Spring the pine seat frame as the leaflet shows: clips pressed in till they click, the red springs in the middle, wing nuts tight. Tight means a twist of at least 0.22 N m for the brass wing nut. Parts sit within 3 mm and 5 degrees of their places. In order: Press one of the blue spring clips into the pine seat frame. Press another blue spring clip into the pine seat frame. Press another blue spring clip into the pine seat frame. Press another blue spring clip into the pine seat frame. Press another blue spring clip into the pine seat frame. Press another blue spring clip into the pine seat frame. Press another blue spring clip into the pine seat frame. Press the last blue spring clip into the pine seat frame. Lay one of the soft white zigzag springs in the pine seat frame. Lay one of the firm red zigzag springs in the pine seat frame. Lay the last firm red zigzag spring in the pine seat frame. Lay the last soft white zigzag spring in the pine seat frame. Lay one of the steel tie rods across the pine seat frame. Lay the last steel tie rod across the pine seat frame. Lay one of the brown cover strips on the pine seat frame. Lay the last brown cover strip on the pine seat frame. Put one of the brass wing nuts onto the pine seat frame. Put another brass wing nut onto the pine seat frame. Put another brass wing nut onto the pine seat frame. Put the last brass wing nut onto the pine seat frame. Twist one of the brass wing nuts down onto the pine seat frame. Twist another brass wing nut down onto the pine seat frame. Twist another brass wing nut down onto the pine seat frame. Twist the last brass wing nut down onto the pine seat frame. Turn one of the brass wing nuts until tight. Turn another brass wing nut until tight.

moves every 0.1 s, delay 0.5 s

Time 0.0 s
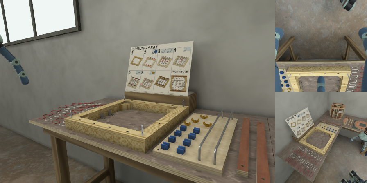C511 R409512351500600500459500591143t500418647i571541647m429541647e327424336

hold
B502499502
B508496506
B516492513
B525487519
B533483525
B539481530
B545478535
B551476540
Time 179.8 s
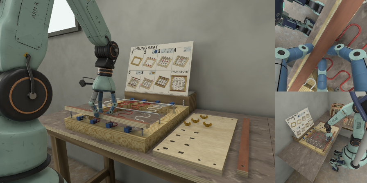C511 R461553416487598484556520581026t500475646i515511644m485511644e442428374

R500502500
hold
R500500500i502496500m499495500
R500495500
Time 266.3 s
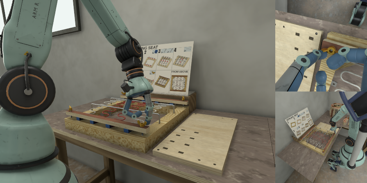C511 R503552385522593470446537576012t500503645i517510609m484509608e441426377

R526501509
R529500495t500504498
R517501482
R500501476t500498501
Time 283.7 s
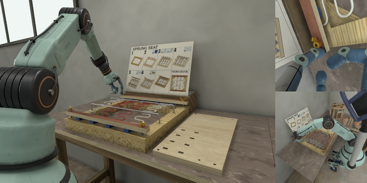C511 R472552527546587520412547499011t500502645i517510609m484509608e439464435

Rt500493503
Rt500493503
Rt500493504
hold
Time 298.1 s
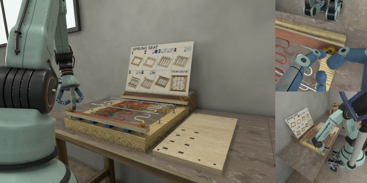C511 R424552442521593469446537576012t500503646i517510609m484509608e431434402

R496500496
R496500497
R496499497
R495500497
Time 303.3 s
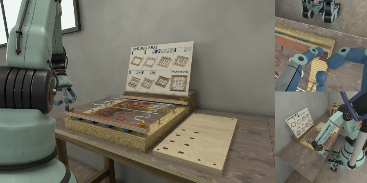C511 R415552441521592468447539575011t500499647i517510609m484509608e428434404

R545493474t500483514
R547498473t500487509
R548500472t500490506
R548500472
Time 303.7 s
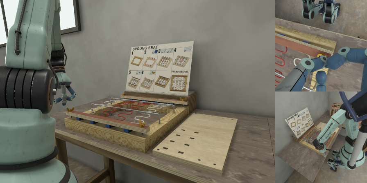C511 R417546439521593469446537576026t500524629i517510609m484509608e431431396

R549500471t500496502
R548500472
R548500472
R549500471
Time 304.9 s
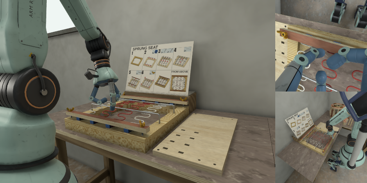C511 R478543402520593470446536576010t500500647i517510609m484509608e433424368

R517519491
R506518497
R500511500
hold
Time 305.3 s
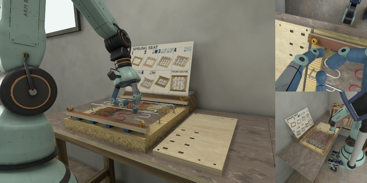C511 R499544390520593470446536576010t500500647i517510609m484509608e437425374

R500501500
hold
R500500499
R498499497
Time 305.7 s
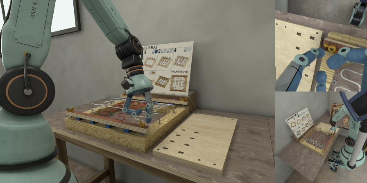C511 R505552387521593469446537575010t500500647i517510609m484509608e443427378

R497499494
R498499494
R498499496
R498500498
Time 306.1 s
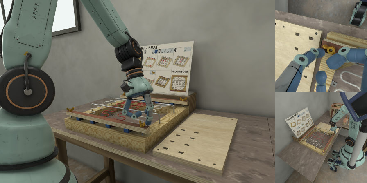C511 R505552387522593469446538575010t500500647i517510609m484509608e443427378

R497500498
R496500498
R495500498
R495500497
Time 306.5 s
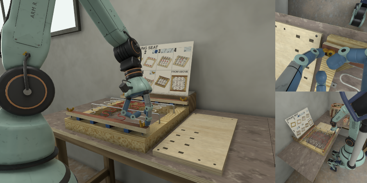C511 R504552384522593469446538575010t500500647i517510609m484509608e442426377

R495500497
R494500498
R494500498t500502499
R494500497
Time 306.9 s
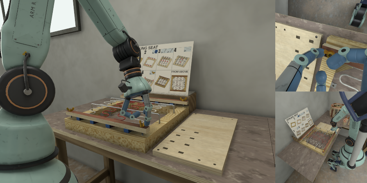C511 R503552384522593469446538575010t500499647i517510609m484509608e441426377

R493501497
R493501498t500504498
R492500498
R492500497500501501500t500506497
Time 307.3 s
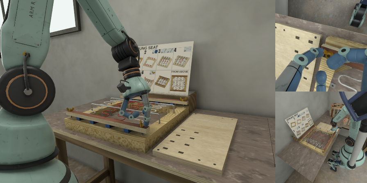C511 R502552384522593470446538575011t500498648i517510609m484509608e440426376

R493501497
R493501498t500507496
R493500498t500508496
R492500498t500509495
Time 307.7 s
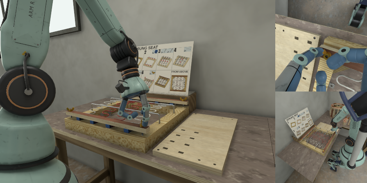C511 R501552384522593470446538575012t500497648i517510609m484509608e439426376

R492501499t500510495
R492501499
R492500499t500511494
R492500500t500512493
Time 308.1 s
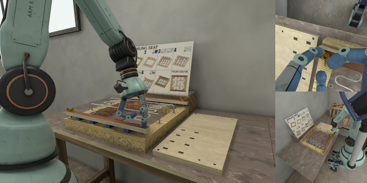C511 R500552384522593470446537576012t500496649i517510609m484509608e439426375

R491501500t500514492
R491501501
R492500501t500516491
R492500501t500517490
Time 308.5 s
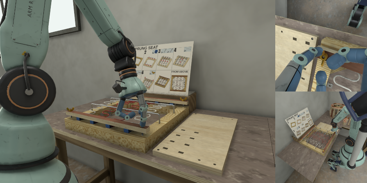C511 R499552384522593470446537576013t500496649i517510609m484509608e438425375

R492500502t500518489
R493500503t500519488
R493500503t500520488
R493500504t500521487
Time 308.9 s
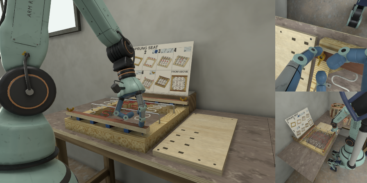C511 R498552384522593470446537576013t500495649i517510609m484509608e438425375

R493500505t500522486
R493500505t500523485
R494500505
R495500506t500524484
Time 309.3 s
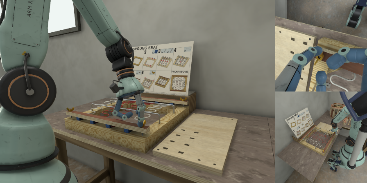C511 R497552385522593469446538576014t500494650i517510609m484509608e438425375

R495500506t500525483
Rt500526482
Rt500527482
Rt500527481
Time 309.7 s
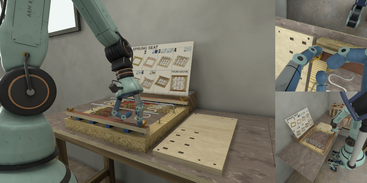C511 R496552385522593469446538575014t500494650i517510609m484509608e438425375

Rt500527480
R497499504t500528480
R499499498t500528479
R501497492t500527480
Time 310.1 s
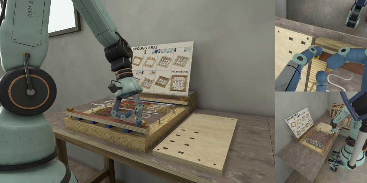C511 R496552386521593469446538576013t500494649i517510609m484509608e438425375

R500489494t500525480
R502480502500499499500t500507493
R511481515501494499500t500489510
R520485528501488498500t500484514
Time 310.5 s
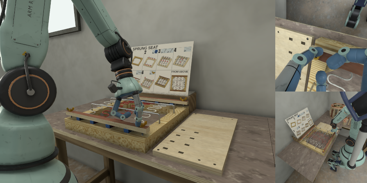C511 R496552385521593469446538576011t500498647i517510609m484509608e438425375

R525492537501485497500t500484513
R527498541502483497500t500488508
R528500542503482497500t500491505
R528500541502483497500t500495503
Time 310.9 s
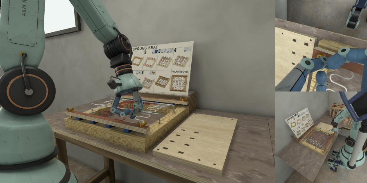C511 R497546384523593470445537575025t500522629i517510609m484509608e433424371

R528500542502483497500
R529501542503482496500
R529501542503482496500
R528500541503482497500
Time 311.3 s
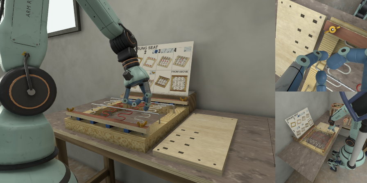C511 R508543401532592479430538561012t500504644i517510609m484509608e440426376

R529500541503482497500
R530500541503482496500
R529500542503482496500
R529500542503482496500
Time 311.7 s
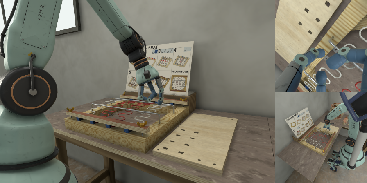C511 R521543420540591491419540542010t500500646i517510609m484509608e448429384

R529500541503482497500
R530501541502484497500
R530502542502490497500
R528504542
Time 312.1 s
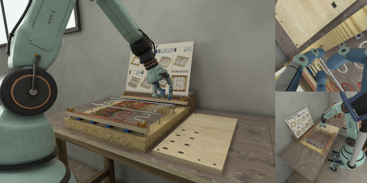C511 R534543439545589505412543520010t500500646i517510609m484509608e456434392

R524510535
R519517526
R511519515
R505517506
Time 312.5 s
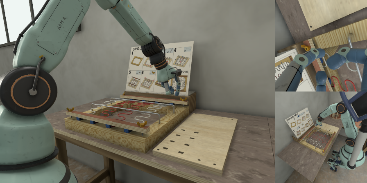C511 R547543457546587518411546500010t500500646i517510609m484509608e465442400

R501509501
R500503500
hold
hold
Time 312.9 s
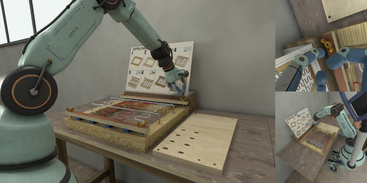C511 R557549471546587519412547499010t500500646i517510609m484509608e473452409

R505500494
R509499489500499500500
R507499491
R503500495
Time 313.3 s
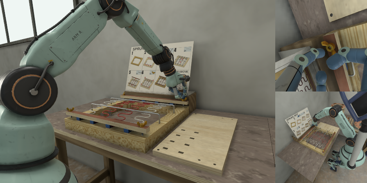C511 R557552472546586520412547499010t500500646i517510609m484509608e474453409

R501500497
R501500496
R500500495
R499500494
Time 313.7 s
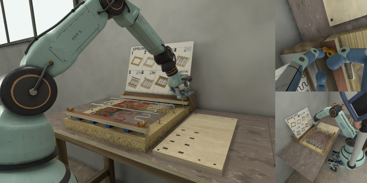C511 R560552469546586521412547498010t500500646i517510609m484509608e475452408

R499500493
R500500493
R500500493
R499500493
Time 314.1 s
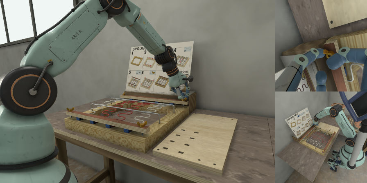C511 R560552469546586521412547498010t500500647i517510609m484509608e475452407

R498500493
R498500493t500502499
R498500492
R498500491t500504498
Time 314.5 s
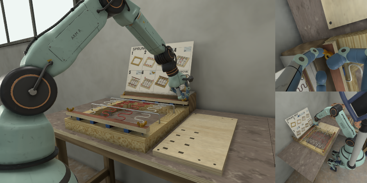C511 R560552468546586521412547498010t500499647i517510609m484509608e474451407

R498500491t500505497
R498500492t500506497
R498500492499501501500t500507496
R497500491t500508496
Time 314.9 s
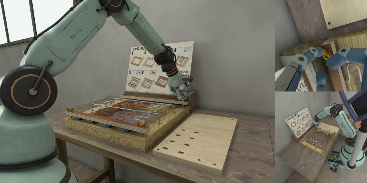C511 R559552467546586521412548498012t500497648i517510609m484509608e474451406

R497500491t500509495
R497500491t500511494
R496500491
R495500492t500513493
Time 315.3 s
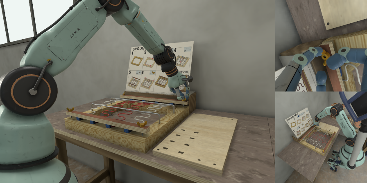C511 R558552466546586521412547498013t500496649i517510609m484509608e473450406

R495500493t500514492
R494500493t500515491
R494500493t500516491
R494500494t500517490
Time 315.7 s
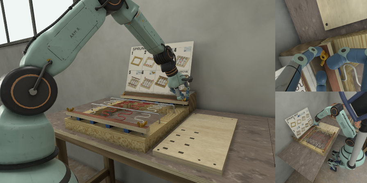C511 R558552465546586521412547498013t500495649i517510609m484509608e473449405

R493500494t500518489
R493500494t500519488
R492500495t500520488
R492500495t500521487
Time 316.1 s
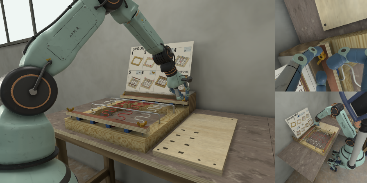C511 R557552464546586521412547498014t500494650i517510609m484509608e472449405

R491500496t500522486
R490500497t500523485
R490500497
R491500498t500524484
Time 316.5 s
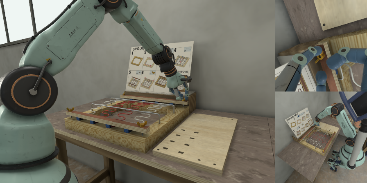C511 R556552464546586521412547498014t500494650i517510609m484509608e472448405

R491500499t500525483
R491500499t500526482
Rt500527481
Rt500528481
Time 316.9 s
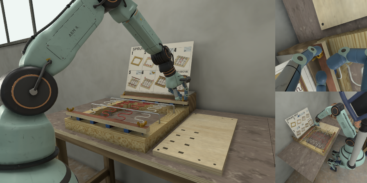C511 R555552463546586521412547499015t500493650i517510609m484509608e471448404

Rt500528480
Rt500528480
R493499499t500529479
R501499496
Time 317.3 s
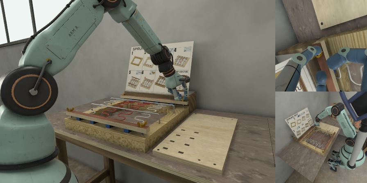C511 R555552464546586520412547499014t500493650i517510609m484509608e471448405

R508498494t500529479
R506489495t500527478
R498478497t500519483
R490469495t500493507
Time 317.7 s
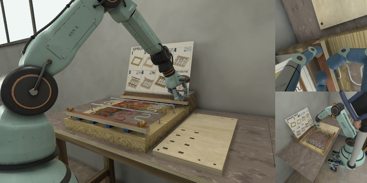C511 R555552464546586520412547499013t500494649i517510609m484509608e471448405

R482466490t500480518
R472469484t500483516
R464473480t500486510
R461475478t500492504
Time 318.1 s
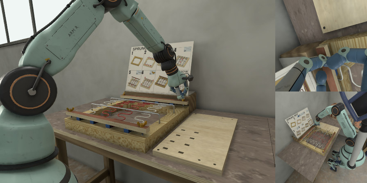C511 R557547462546587520412547498026t500524627i517510609m484509608e471447403

R462477478
R465480480
R469483483
R477487487
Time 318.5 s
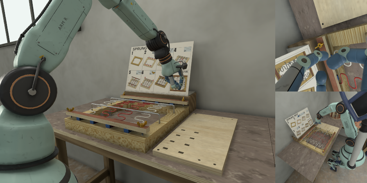C511 R545534455546586520412547498013t500505644i517510609m484509608e459436394

R485491492
R492496496
hold
R500500500
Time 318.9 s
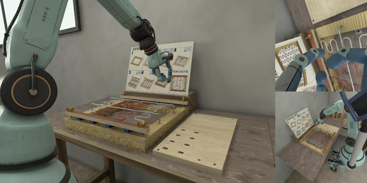C511 R530524446546586520412547498010t500500646i517510609m484509608e445428382

hold
Rm499500501
Rt500488505i503502511m497502512
Rt500463509i517510531m482510531
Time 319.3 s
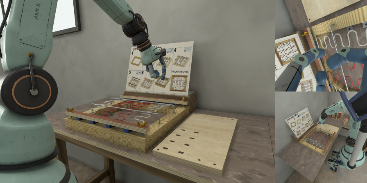C511 R526522444546587520412547498010t500500647i517510609m484509608e442427379

Rt500441506i540523538m460523538
Rt500436497i549528526m451528526
Ri536521510m464521510
Rt500473492i521512499m479512499
hold
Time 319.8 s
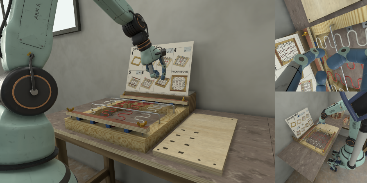C511 R526522444546587520412547498016t500494649i518510614m482510615e442427379

hold
hold
hold
hold
